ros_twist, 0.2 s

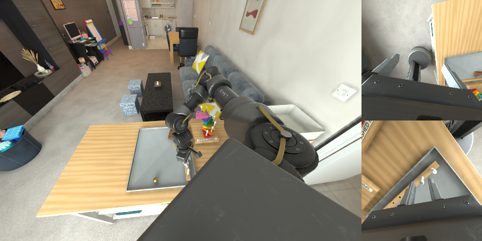R 308 -312 110, -16 -6 -99, -34 94 0, 32. L 450 300 429, 0 0 -100, 44 -90 0, 110. Base. Head -45 45. Camera 108 -57 756, 50 -50 -71, -71 -71 0

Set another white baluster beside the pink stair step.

right_twist: {linear: {x: -0.001, y: -0.003, z: -0.061}, angular: {x: 0.00, y: 0.00, z: 0.00}}
right_gripper: {position: 0.032}
left_twist: {linear: {x: 0.000, y: 0.000, z: 0.000}, angular: {x: 0.00, y: 0.00, z: 0.00}}
left_gripper: {position: 0.110}
cmd_vel: {linear: {x: 0.000, y: 0.000}, angular: {z: 0.00}}
head: {pan: 0.00, tilt: 0.00}
